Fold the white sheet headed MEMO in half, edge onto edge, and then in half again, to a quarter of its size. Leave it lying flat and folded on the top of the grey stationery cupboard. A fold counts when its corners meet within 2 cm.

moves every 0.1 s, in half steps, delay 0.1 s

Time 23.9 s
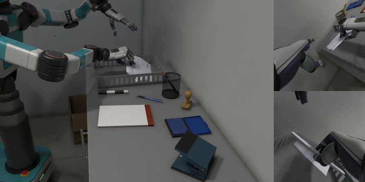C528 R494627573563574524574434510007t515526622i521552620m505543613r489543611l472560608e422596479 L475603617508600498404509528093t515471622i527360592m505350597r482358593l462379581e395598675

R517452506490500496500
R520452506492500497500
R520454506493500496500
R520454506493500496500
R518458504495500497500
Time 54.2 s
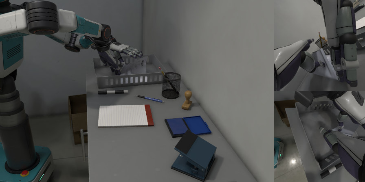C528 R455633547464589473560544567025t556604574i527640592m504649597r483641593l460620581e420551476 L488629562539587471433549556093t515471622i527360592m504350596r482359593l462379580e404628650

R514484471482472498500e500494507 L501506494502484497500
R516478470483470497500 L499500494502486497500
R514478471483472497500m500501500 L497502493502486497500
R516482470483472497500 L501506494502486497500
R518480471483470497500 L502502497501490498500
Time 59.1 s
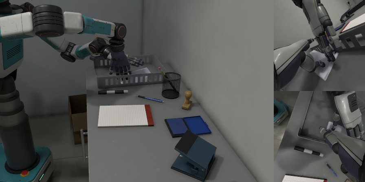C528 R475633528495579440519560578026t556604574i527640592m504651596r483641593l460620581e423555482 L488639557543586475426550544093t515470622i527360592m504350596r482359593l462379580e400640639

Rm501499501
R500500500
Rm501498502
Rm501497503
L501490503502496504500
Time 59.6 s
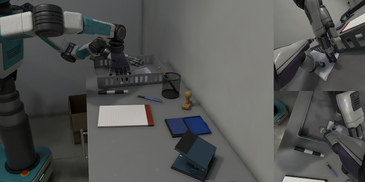C528 R475633529495580440519560578026t556604574i527640592m504651595r483641593l460620581e423555482 L488639557543586475426550544093t516470622i527360592m504350596r482359593l462379580e400640639

L501470506504484509500
Rm500498502 L501456510506474513500
L500460512506472513500
Rm500499501 L499472513506470513500
L498482515503468514500
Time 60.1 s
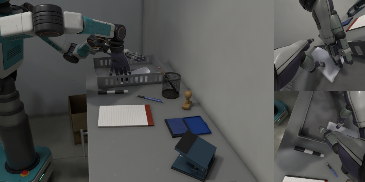C528 R475633528495580440519560578025t556604574i527640592m505649598r483641593l460620581e423555482 L488632559539591484415542533093t516471622i527360592m504350596r482359593l462379580e406639633

L497490517501466513500e519494469
L497496517503466511500
L497498517504468512500
L497500517503468514500
Rm500500501 L499498513503474511500
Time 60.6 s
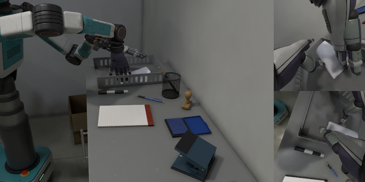C528 R475633529495580440519560578025t556604574i527640592m505649598r483641593l460620581e423555483 L487630564530595497405531505093t516471622i527360592m504350596r482359593l462379580e411638624

L499500506501486506500
hold
Rm499500500
R497500501498500499500m499501499
hold
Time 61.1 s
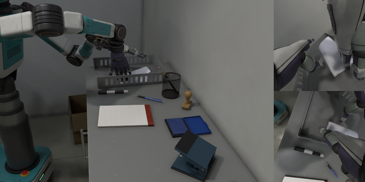C528 R475633529496580440519560578025t556604574i527640592m504649598r483641593l460620581e423555482 L487630567526597502404526493093t516471622i527360592m504350596r482359593l462379580e413638620

hold
hold
Rm500501499
L501498498
L503498499
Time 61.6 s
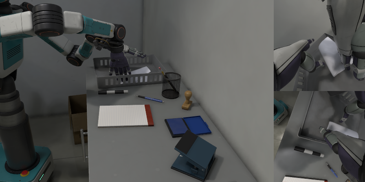C528 R475633529496580440520560578026t556604574i527640592m504650597r483641593l460620581e423555482 L487630566526597502404526493093t516471622i527360592m504350596r482359593l462379580e413638620

Rm501500500
L499500502
Rm500499500
Rm500499500 Lt497501500i500499499
Lt509499501
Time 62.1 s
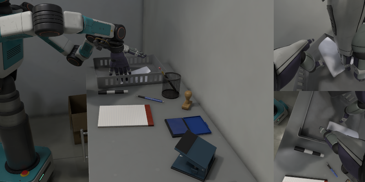C528 R475633529496580440520560578026t556604574i527640592m504650596r483641593l460620581e423555482 L487630566526597502404526493093t516471622i527360592m504350596r482359593l462379580e414638620

Lt530487498
Rm501499501 Lt549468485
Rm501498502 Lt545451468m500501500l499500500
Lt519443456
Rm500499502 Lt493454464
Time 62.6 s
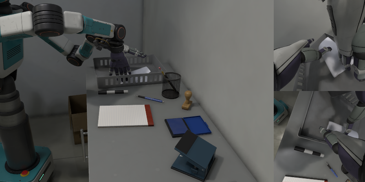C528 R475633529496580440520560578025t556604574i527640592m505649597r483641593l460620581e423555482 L487630566526597502404526493064t571433602i527359591m504350597r482359593l461379580e414638620

Lt486473479
Lt489489493m500500501
Rm500500501 L500502500t494496498
L502522501500502496500t496499501
L501548503501502491500
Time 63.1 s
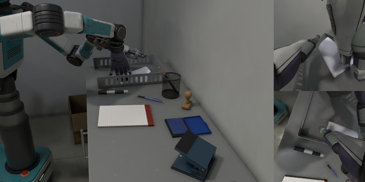C528 R475633529496580440520560578025t556604574i527640592m505649598r483641593l460620581e423555482 L488630566526597502404526493026t557396573i527359591m504350597r482359593l461379580e414638620

R498500499m499500500 L501560506500502488500t499500501
L504562505501502487500m500500499
L503558502500500488500
Rm500500499 L503554502501500491500
L503544499e479508511
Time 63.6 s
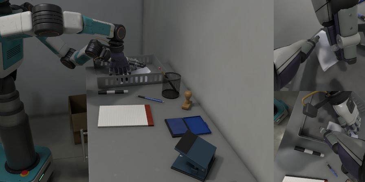C528 R475633528496580440519560578026t556604574i527640592m504650597r483641593l460620581e422555482 L489646567536593502407536495026t556396574i527359591m504351597r482359593l461379580e403644625

L500536496499500497500e488506504
R500500500 L501530491m500500501
R500500500 L499530490
L500518493
L499506497
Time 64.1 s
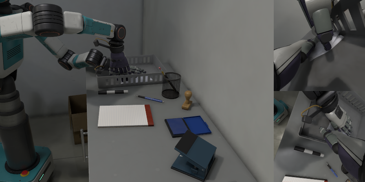C528 R475634528496580440519560578026t556604574i527640592m504650596r483641593l460620581e423555482 L489656565538593502407538495026t556396574i527359591m504350597r482359593l461379580e399647625

hold
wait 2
Rm500500501
L496500502
hold
hold
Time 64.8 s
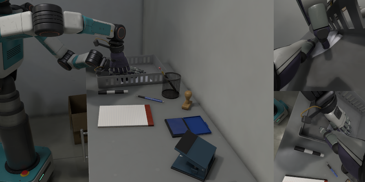C528 R475633528496580440520560578026t556604574i527640592m504650597r483641593l460620581e423555482 L489656565538593502407538495026t556396574i527359591m504350597r482359593l461379580e399647625

hold
Rm501500499 L500498500e510488514
Rm501501499 Le530466535
Rm501500500 L500498500e543450548
Le547444546
Rm500499501 Le546442540
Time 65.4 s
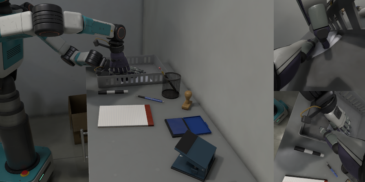C528 R475633528496580440520560578026t556604574i527640592m505651596r483641593l460620581e423555482 L489656565538593502408538495026t556396574i527359591m504350597r482359593l461379580e404641632

Le544440535
Rm500499501 Le542438531
R500500500m500499501 L500500500e539438524
R499500497 L500500500e538438519
Le538438512
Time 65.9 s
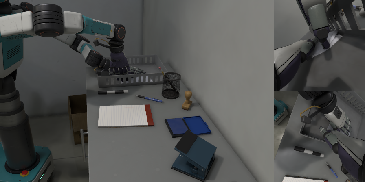C528 R475633529496580440520560578026t556604574i527640592m505650596r483641593l460620581e423555483 L489656566538593502408538495026t556396574i527359591m504350597r482359593l461379580e416624641

L501498498e537438509
Rm500498502 Le535438505
Le532436501
R500498500m500498503 L499498502e529436499
Le529436495
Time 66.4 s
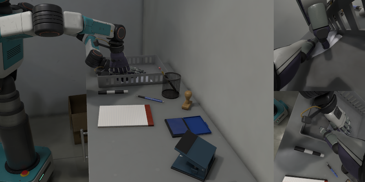C528 R475633528496580440520560578026t556604574i527640592m505650596r483641593l460620581e423555482 L489656565538592502408538495026t556396574i527359591m504350597r482359593l461379580e426607642

Le528436489
Le527436484
Le520452487
hold
Rm500499501
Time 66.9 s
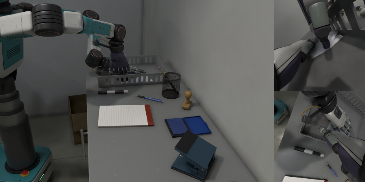C528 R475633528496580440520560578025t556604574i527640592m505649598r483641593l460620581e423555482 L489656566538592502408538495026t556396574i527359591m504350597r482359593l461379580e433591639

hold
Rm500499500
hold
R499488502
R498472503
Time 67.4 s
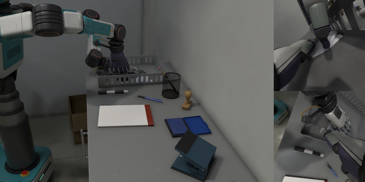C528 R475633528496580440519560578025t556604574i527640592m505649597r483641593l460620581e423555482 L489656566538593502407538495026t556396574i527359591m504350597r482359593l461379580e433591639

R493460503
R488460500
R491472499
hold
hold
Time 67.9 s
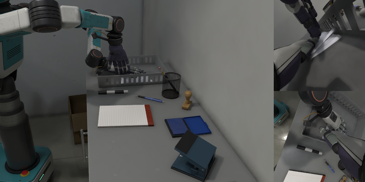C528 R474625529496580440520560578025t556604574i527640592m505648598r483641593l460620581e421551481 L489656566538593502408538495026t556396574i527359591m504350597r482359593l461379580e433591639

hold
R497498501
L500500500
L500500500
L499498502
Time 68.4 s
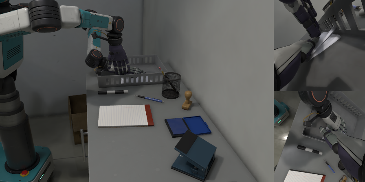C528 R474625529496579439519560577025t556604574i527640592m505648598r483641593l460620581e421551481 L489656565538593502407538495026t556396574i527359591m504350597r482359593l461379580e433591639

hold
hold
L499492497500504500500
L499486494500508500500
L498490492500518500500
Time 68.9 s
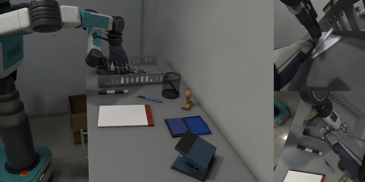C528 R474625529496579439519560577025t556604574i527640592m505648598r483641593l460620581e421551481 L489655565538593501407538497026t556396574i527359591m504350597r482359593l461379580e433591640

L498500492500524500500
L499512494500518500500
L499516497e500500500
L498512499
hold
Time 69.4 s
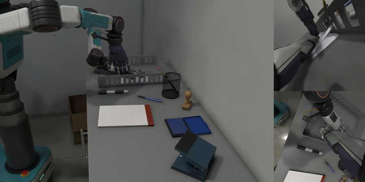C528 R474625529496579439519560577025t556604574i527640592m505648598r483641593l460620581e421551481 L489657564538593496408538509026t555396574i527359591m504350597r482359592l461379580e431590643

hold
hold
R500472500 L500508500494502501500
R500446500 L500510500492504502500r501501501
R503442499 L499482502497502501500
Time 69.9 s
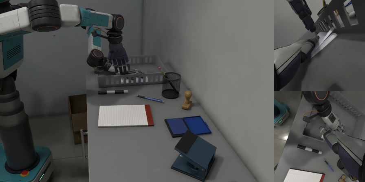C528 R474621529496579439520560577025t556604574i527640592m505648598r483641593l460620581e421550481 L489658564537593494408538509026t555396574i527359591m504350597r482357591l461379580e431590643

R508454495503504499500e494480501 L500452500502496501500m501500500r501502503
R514470490513510499500e491488485 L501454506506484501500
R518480486521516497500 L501480513507478504500r500499500
R522492483525518497500 L502512508505484503500
R522496483525518497500 L502526504
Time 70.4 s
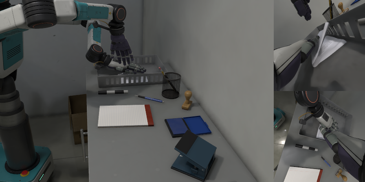C528 R477612527492586449527551582025t556604574i527640592m505648598r483641593l460620581e418546477 L489651565536593500407536500026t555396574i527359591m505350597r483359593l461379580e432587642

R522500483525518497500 L499536502e502516489
R522500483525518497500 L498536499r500500499e501514491
R524504480525518497500 L499524497e501510494
R523504479523518498500 L501508498
R513500487513512499500 L500502500499500502500
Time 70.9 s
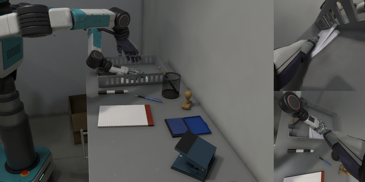C528 R483613523488596473543530585025t556604574i527640592m505648598r483641593l460620581e416552468 L489659566537593501407537499027t555396574i527358591m505348595r482358592l461379580e432591640

R504500498506504499500 Li500501501m499503503
hold
Li500502502m499504504
Li500502502
Li500503503m499504505
R500498504 Lm499504505
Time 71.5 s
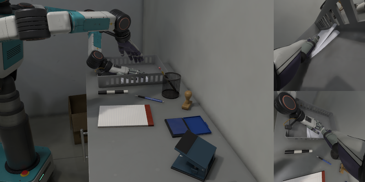C528 R485613522488597478546526585025t556604574i527640592m505648598r483641593l460620581e415554465 L490659566537593501407537499027t555396574i526359591m505349595r482358592l461379580e432591640

Li501502503m499504505
Lm499504505
Lm499504505
Lm499504506
hold
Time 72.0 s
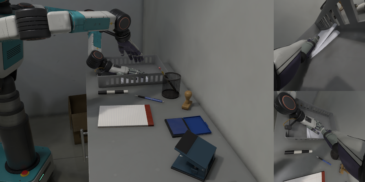C528 R485613522488597477546526585025t556604574i527640592m505648598r483641593l460620581e416554465 L489659566537593501407537499026t555396574i527360592m505350596r482358592l461379580e432591640

Rt503498501i500499502 Li500502502
Rt517483510i499495506m500495506r500498502 Lm499504504
Rt521455528i497481518m500485513r501492509l502497505
Rt502428542i495472522m499469521r503482517l506491510
R497498501t461413539i496472518m499469517r504472522l508489512 Lm499503503
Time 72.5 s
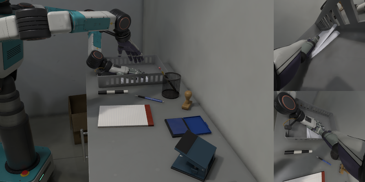C528 R485613522488597477546526585035t571587585i525633600m505643604r483639596l461619582e416554465 L490659566537593501407537499026t555396574i527360592m505350597r482358592l461379580e432591640

Rt442430523l508489510 Lm499503503
R500500500t452458506i499490505m500485505l505493506 L498506499
R502500501t476480498r501491504 L499504502m499504504
Rt492492497i500498501r501495502l502495503 Li501502502m499505505
R501498503t497496497i500499500m500497500r501495502l502496503 L499502502
